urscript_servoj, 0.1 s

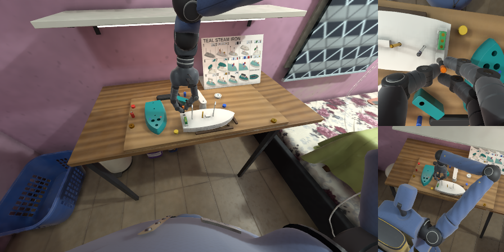R joints 126 20 -108 118 -64 31 84, 582 46 112, -9 6 -99, -28 96 8, 0, tips 0 -12 176, 15 13 179, -15 5 176. Torso joints 466. Base. Head 3 48. Camera 134 -1 479, 67 3 -74, 5 -100 0
servoj([2.1941, 0.3420, -1.8825, 2.0660, -1.1253, 0.5421, 1.4709])
rq_move(255)
set_thumb([0.000, -0.012, 0.176])
set_index([0.015, 0.013, 0.179])
set_middle([-0.015, 0.005, 0.176])
set_torso([0.466])
set_base([0.000, 0.000, 0.0000])
set_head([0.0454, 0.8366])

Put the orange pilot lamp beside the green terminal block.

servoj([2.1928, 0.3412, -1.8854, 2.0661, -1.1315, 0.5438, 1.4782])
set_thumb([0.000, -0.006, 0.174])
set_index([0.015, 0.004, 0.175])
set_base([0.000, 0.000, -0.0007])
set_head([0.0455, 0.8356])
